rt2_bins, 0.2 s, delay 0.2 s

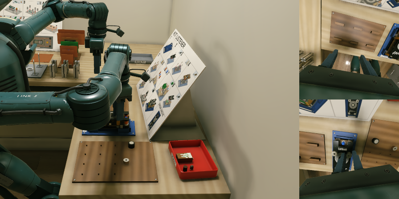R 426 39 64, 0 0 -100, 34 -94 0, 21. L 347 285 131, 0 0 -100, -2 -100 0, 68. Base. Camera 409 -849 584, 12 88 -46, 99 -9 7

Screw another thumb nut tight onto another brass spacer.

0 128 128 128 128 128 137 230 128 128 128 128 128 128 98 128 128 128
